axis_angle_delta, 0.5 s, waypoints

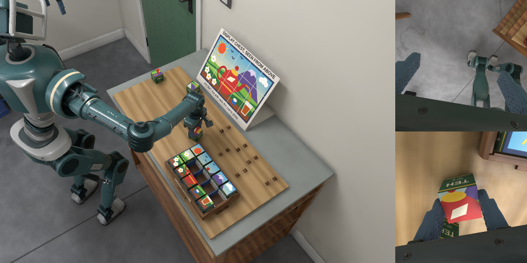R 352 -549 862, 0 0 -100, -100 -4 0, 47. L 414 358 1104, 0 0 -100, 0 -100 0, 110. Base. Camera -322 -1051 2011, 48 35 -81, 59 -81 0

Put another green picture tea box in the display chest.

right position: -0.8 -0.6 7.0; rotation: -0.09 -0.10 -0.99 0.6; gripper: 4.3
base: 0.0 0.0 0.0
